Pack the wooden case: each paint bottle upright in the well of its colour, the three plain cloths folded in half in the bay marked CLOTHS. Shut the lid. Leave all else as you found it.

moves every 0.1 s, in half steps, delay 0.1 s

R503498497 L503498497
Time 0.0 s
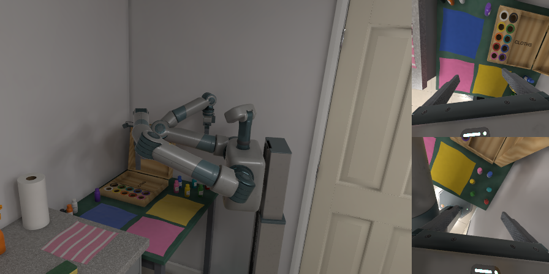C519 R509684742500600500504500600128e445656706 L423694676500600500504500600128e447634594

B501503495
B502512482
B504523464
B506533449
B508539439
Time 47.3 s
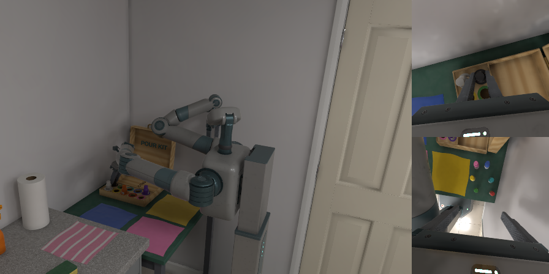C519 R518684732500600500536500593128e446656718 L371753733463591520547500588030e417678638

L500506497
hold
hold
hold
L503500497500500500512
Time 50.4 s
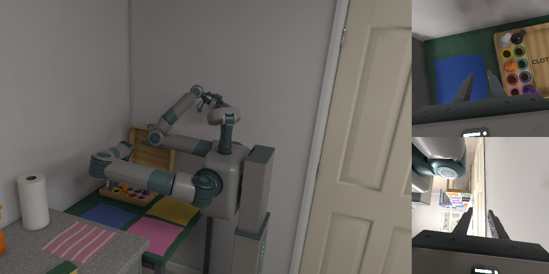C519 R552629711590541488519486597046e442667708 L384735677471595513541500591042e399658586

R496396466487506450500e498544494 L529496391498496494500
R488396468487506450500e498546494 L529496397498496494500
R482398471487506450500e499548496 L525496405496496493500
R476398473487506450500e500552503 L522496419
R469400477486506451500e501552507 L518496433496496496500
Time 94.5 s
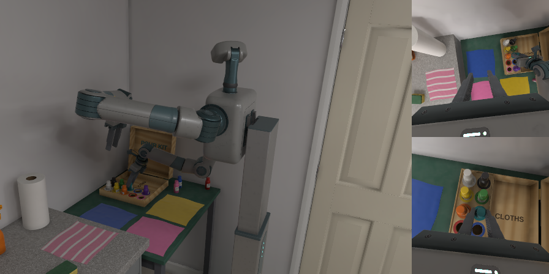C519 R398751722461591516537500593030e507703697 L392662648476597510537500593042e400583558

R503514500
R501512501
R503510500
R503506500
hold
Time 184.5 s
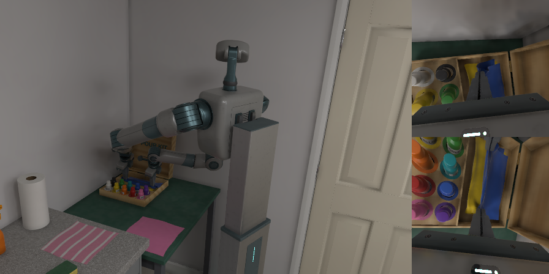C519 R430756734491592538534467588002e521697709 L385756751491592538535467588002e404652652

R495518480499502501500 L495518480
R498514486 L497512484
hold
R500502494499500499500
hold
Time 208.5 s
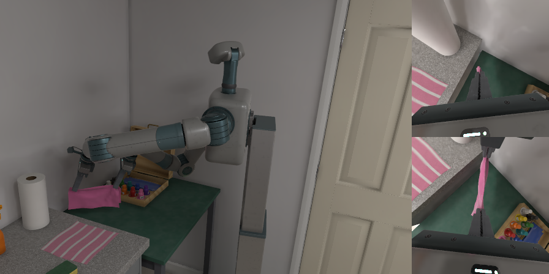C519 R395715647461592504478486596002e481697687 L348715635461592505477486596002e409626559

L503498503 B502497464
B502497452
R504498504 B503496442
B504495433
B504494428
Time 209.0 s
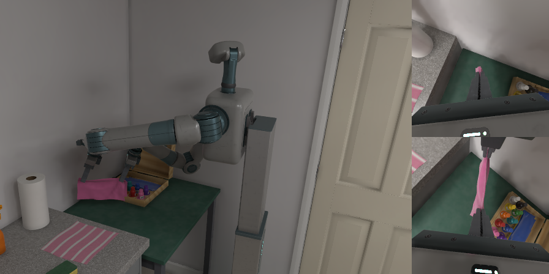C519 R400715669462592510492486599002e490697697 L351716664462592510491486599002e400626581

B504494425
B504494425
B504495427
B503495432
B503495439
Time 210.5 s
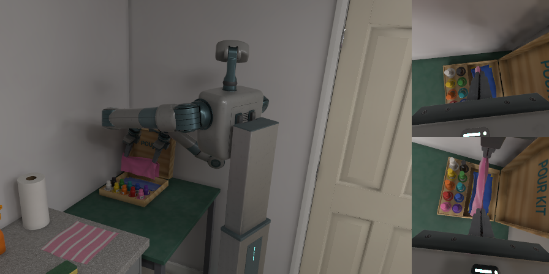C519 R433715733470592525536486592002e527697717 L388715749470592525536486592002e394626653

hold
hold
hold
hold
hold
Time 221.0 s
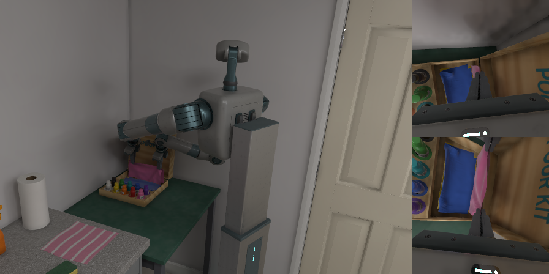C519 R438737754491590542534463586002e527695724 L393737772490590542534464587002e410644664

R483532454497500500500 L484530452497500500500
R483534454497500500500 L486534454
R484536455497500500500 L484536452497500500500
R484538455496500501500 L486538454
R484540455 L487538455497502500500
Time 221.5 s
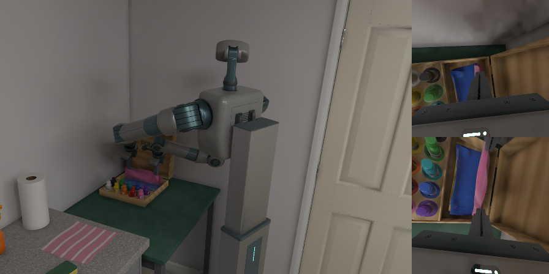C519 R434743745491591541534464587002e525696718 L389743763491591540534465587002e406647658

R485540457497500500500 L484538455497502500500
R485540457497500500500 L485540457
R487540458 L485540457497500500500
R487538461497500500500 L488538460497500500500
R488536462 L488534462
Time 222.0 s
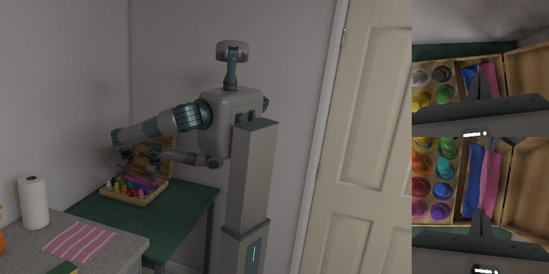C519 R431751737491592539534466588002e522696712 L386751754491592539534466588002e405651653

R492530470 L492530467
R493524474 L494524473499500499500
R495518480 L495518480
R498514486 L497512484
R498508491
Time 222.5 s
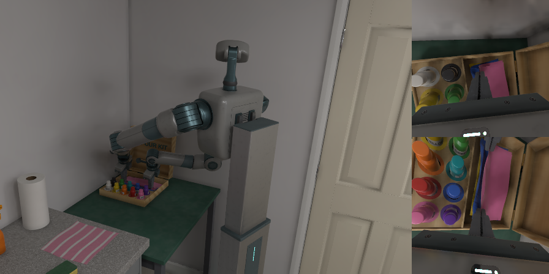C519 R429758731491592538534467588002e520697708 L384758748492592537534467588002e404654650

hold
hold
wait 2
R504498499499500499500
hold
L504496499
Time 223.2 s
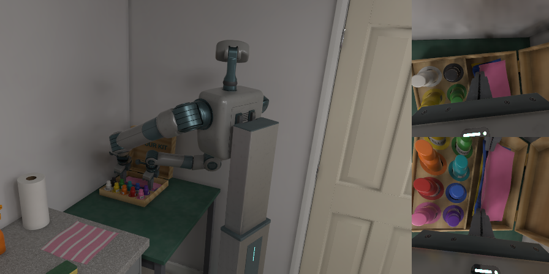C519 R428759730491592538534467588002e519696707 L383759747492592537534467588002e404654649

hold
hold
hold
R503498500500500500514 L504496499500500500514
hold
hold
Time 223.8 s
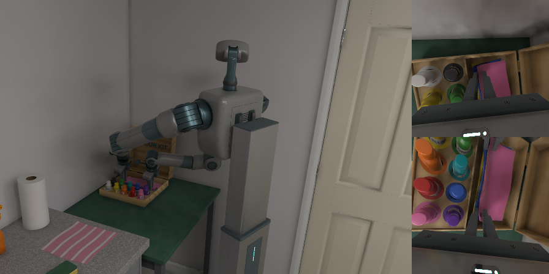C519 R428759730492592538534467588016e519696707 L383759747492592537534467588016e404654649

hold
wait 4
R502488496498502504500 L502490496498500504500
R500478492497502505500 L500480492497500505500
R499462487493502507500 L501464486494500508500
R499450484491500508500e506500513 L500450482491500508500
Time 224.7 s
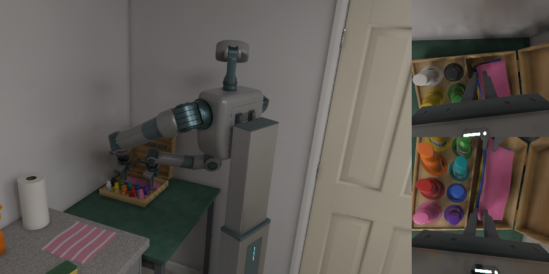C519 R428757729491593537535469588016e520697707 L383757747491593536534469589016e404654649

R504438486488500511500 L504436483488500511500
R508430488487498512500 L508428485485500510500
R513428491487498512500 L512428489487498512500
R513432494488498511500 L515430492487498512500
R514442495488498508500 L514440495488498511500
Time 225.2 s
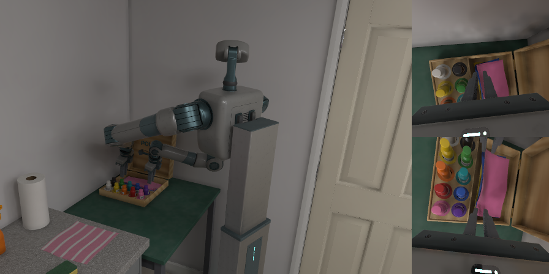C519 R429745726484594529536479591016e523698709 L384745744484594529536478591016e398645647

R511450498490500506500 L512448495488500508500
R511462498491500505500 L510462496491500505500
R509472498494500505500 L509470498
R506482498 L507482499497500503500
hold
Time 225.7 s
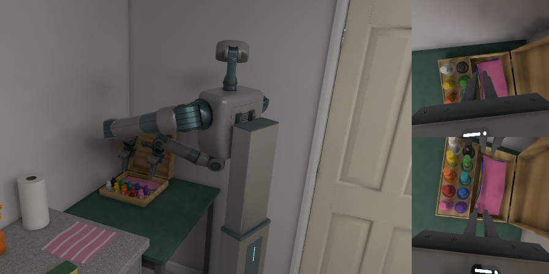C519 R430737726479595523536486592016e525699711 L386737743480595523536486592016e397638650

L503494500499500501500
R503498500
hold
hold
R513498491 L508480500503500497510
R525496480500500503500 L515462502507502493500
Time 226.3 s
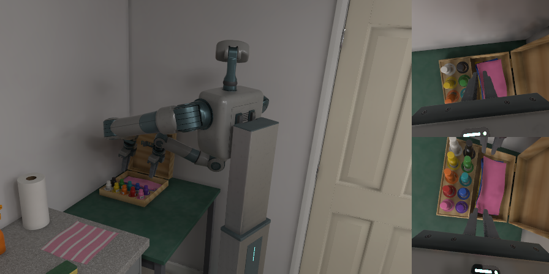C519 R431736726479595522536486592016e526699711 L386736743479595522536486592016e397638650

R542496466497500505500 L521434505512502487500
R552496453495500507500 L528414507517502483500
R567496443494500508500 L535394512520504477500
R576496435495498510500 L541378519523504474500
R582496430494498511500 L549372528524506473500
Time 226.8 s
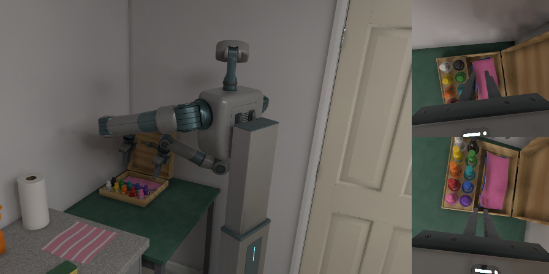C519 R438736720476595521537489592016e534703707 L389724745487594530536476590026e392633644

R583498428494498511500 L554370540524506473500
R580498431492500509500 L559374552526506475500
R574498436494500508500 L564382563524506476500
R564496446494500508500 L567392575523506477500
R554496455495500507500 L570398585521506481500
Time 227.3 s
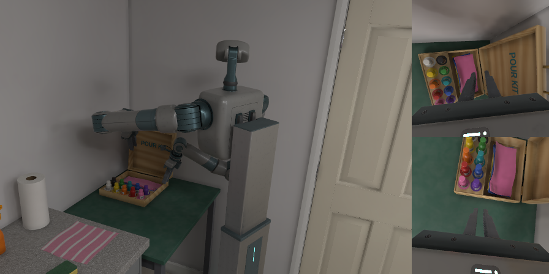C519 R454735706469594516537496593016e551709699 L400700753505589546533455583026e387626639

R542498466 L573406591519506483500
R531498475497500503500 L574410592519506483500
R519498483 L570416588518506484500
L565422579518504487500
L556430568516504488500
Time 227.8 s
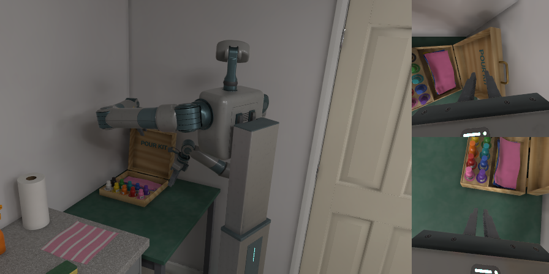C519 R461735699466593514537499593016e560710695 L413681770518581557530441575026e391623648

L546442555513502491500
L536454543510502491500
L528466531507502493500
L517480519
hold
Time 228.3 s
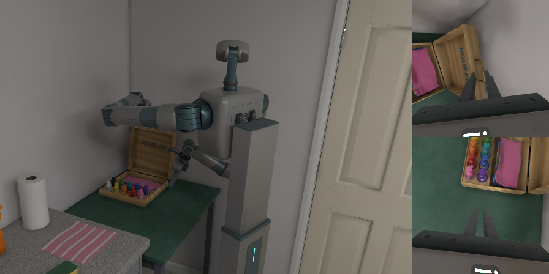C519 R462735699466593514537500593016e561710695 L421671782524574563527433569026e395622655

hold
hold
L503498497
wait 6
L504504502500500500495
L505510506
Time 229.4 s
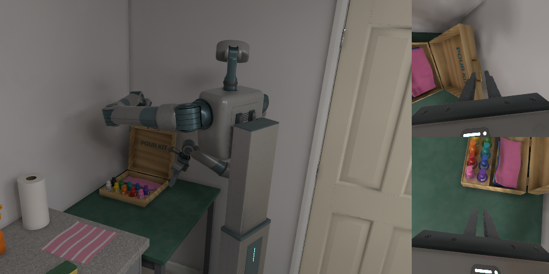C519 R462735699466593514537500593016e561710695 L422669783525573563526432568026e395622656

L508518515
L510524520
L511528525501500501500
L511530525
L511528522
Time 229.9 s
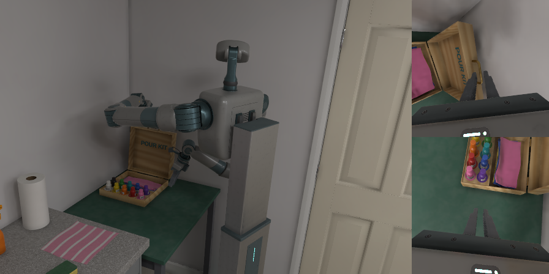C519 R462735699466593514537500593016e561710695 L423673786525573563526432568021e398624659

L512524519
L508518515
L508512512
hold
hold
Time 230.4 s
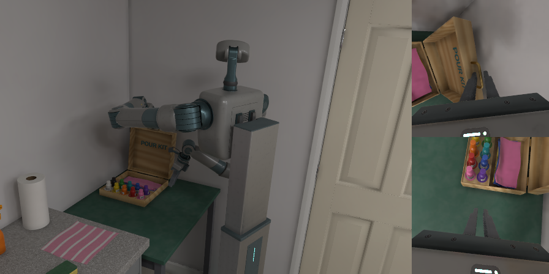C519 R462735699466593514537500593016e561710695 L425678790525573563527432568021e401627662

L501500499
hold
hold
hold
L503498497500500500494
hold
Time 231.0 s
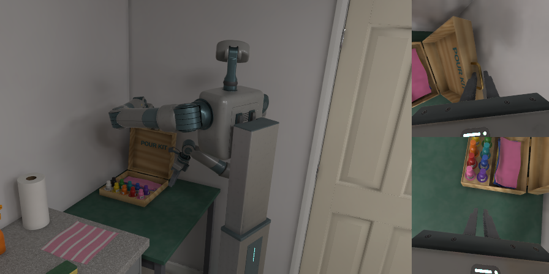C519 R462735699466593514537500593016e561710695 L425679791525573564527432568019e401627663

L503498497500500500495
hold
L501498499500500500497
hold
L501500499500500500497
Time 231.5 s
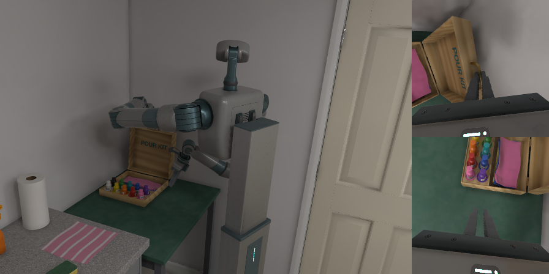C519 R462735699466593514537500593016e561710695 L425679791525573564527432568008e401627663

hold
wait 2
L500498492499498499500
L497496484
L493494474
L489492464
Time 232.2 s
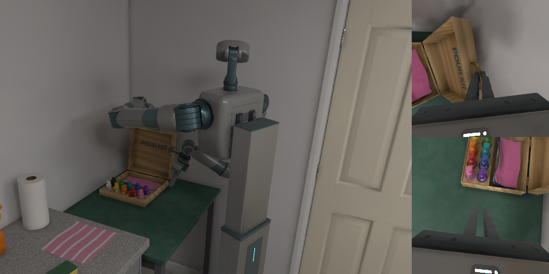C519 R462735699466593514537500593016e561710695 L425679790525573564527432568008e401627662

L484490452
L481490445499498496500
L477492435
L474492429
L472496420499498499500e460494431
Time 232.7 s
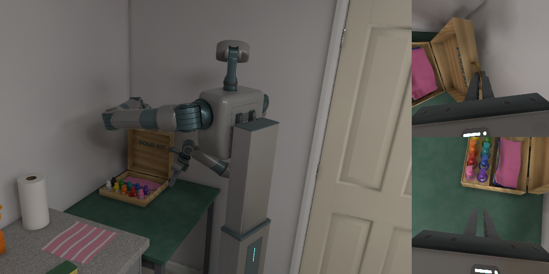C519 R462735699466593514537500593016e561710695 L421677780525573564527431567008e395627654

L471498416
L470502412
L467506409
L467510409
L467516406
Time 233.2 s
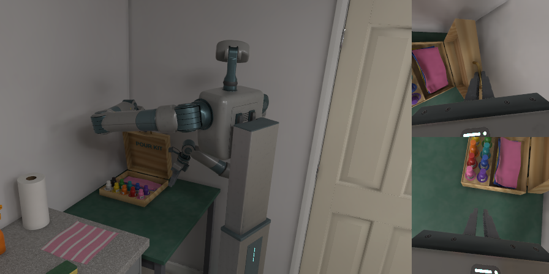C519 R462735699466593514537500593016e561710695 L414677764524572564527431567008e387626638

L468520408
L468524410
L470528412500498497500
L471532413
L472536418
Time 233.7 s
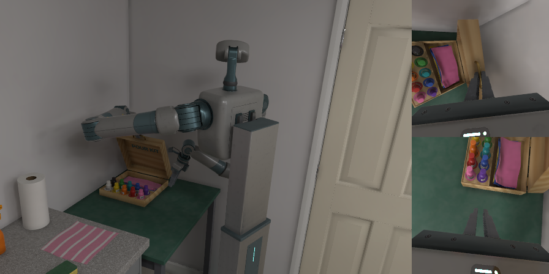C519 R462735699466593514537500593016e561710695 L407682746525572565526431567008e383629620

L475538421
L477538429
L481536437
L485532447
L490528455
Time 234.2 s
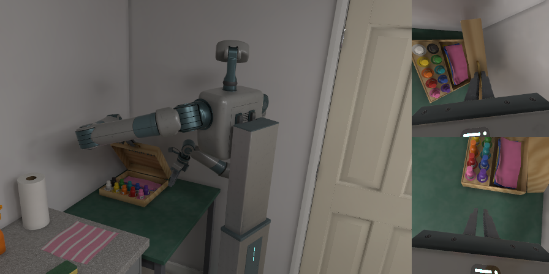C519 R462735699466593514537500593016e561710695 L402690732525572565526430567008e382632604

L495518470
hold
hold
hold
hold
L504500496
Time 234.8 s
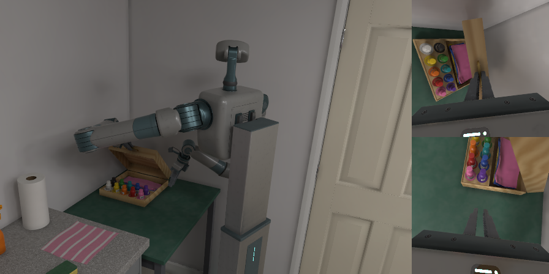C519 R462735699466593514537500593016e561710695 L400693727524572565526430567008e382634599

L500504492497502497500
L495514480
L492522470e501504480
L488534460500500497500e503508470
L484544452
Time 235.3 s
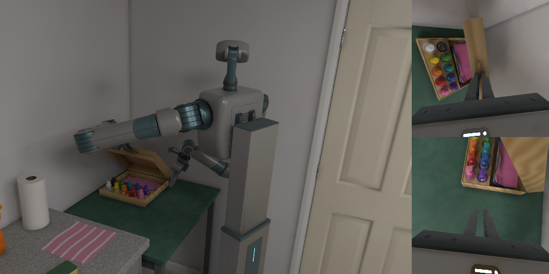C519 R462735699466593514537500593016e561710695 L399696724526572564526431567008e382634597

L482554447
L483560445
L482566444
L483572445
L483578445
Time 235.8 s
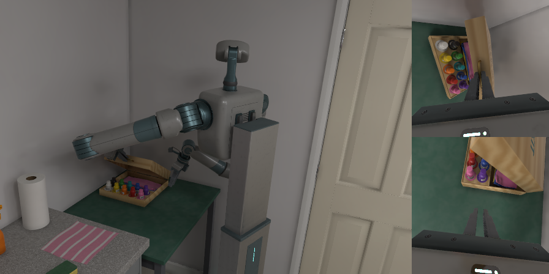C519 R462735699466593514537500593016e561710695 L395707713526571565526430567008e384637588

L484580450
L487580453
L490580458
L491578463
L493576468500500500500
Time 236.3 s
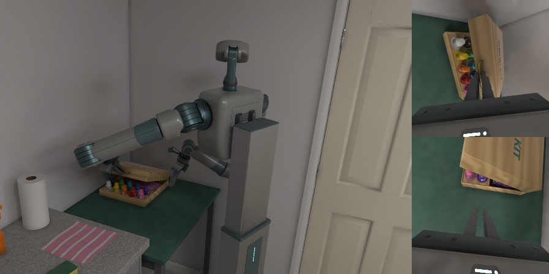C519 R462735699466593514537500593016e561710695 L391724704526571565525430567008e387644582

L496572471
L497568476
L498562480500500500500
L501556483
L502548487
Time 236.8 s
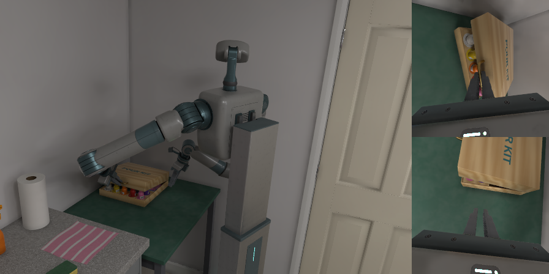C519 R462735699466593514537500593016e561710695 L389738699526571565525430566008e391652581

L503542489e511522512
L503534492e509518510
L505528493e506516510
L506522495e506516510
L507516496e505512509
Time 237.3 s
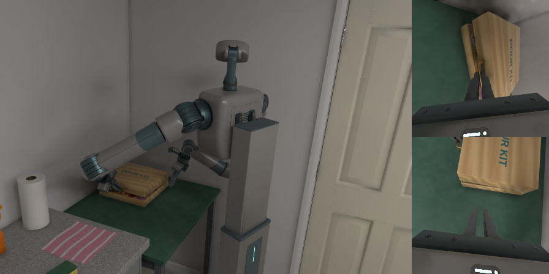C519 R462735699466593514537500593016e561710695 L388746697526571566525429566008e393656582

Le504508507
hold
L507498499
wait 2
L506498500
L503502500500502500500
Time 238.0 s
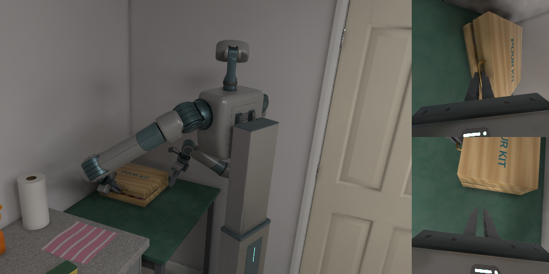C519 R462735699466593514537500593016e561710695 L388748697526571566525430566008e394658582

L503504500
L503506500
L503506500
L503506500
L503506500
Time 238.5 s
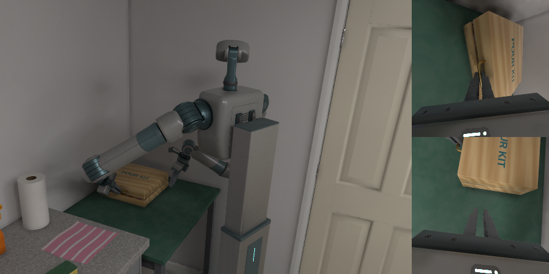C519 R462735699466593514537500593016e561710695 L388750697526571566525429566008e395659583

L503506500
L503506500
L501504501
L501504501
L501502501
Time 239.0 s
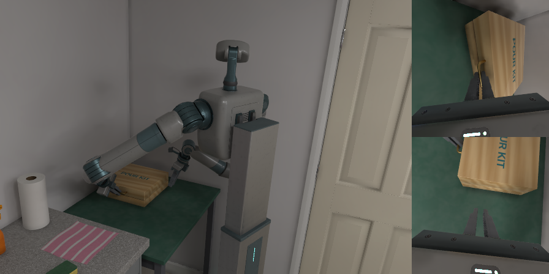C519 R462735699466593514537500593016e561710695 L388751697527571565525429566008e395660584

L501502501
L501504501
L503506500
L501498501500500500500
hold
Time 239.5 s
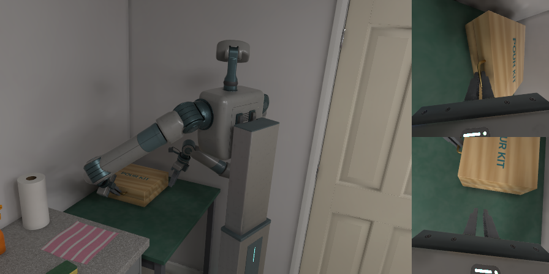C519 R462735699466593514537500593016e561710695 L388752697527571565525429566008e396661584

hold
hold
hold
hold
L501498501501500501512
hold
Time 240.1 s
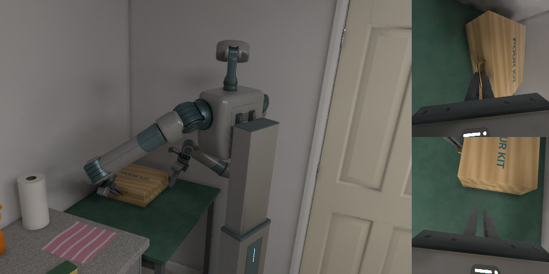C519 R462735699466593514537500593016e561710695 L388752697527571565525429566008e396661584

hold
L503498500
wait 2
L502492493
L499484484
L496476477
